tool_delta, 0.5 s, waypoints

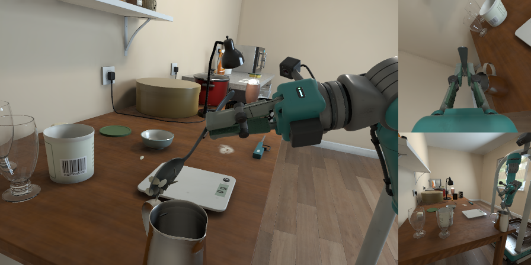R 37 102 347, -95 30 12, 32 77 56, 9. Camera 351, 3 32 95, 100 -9 0

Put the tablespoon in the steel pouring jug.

R488503485500501496491
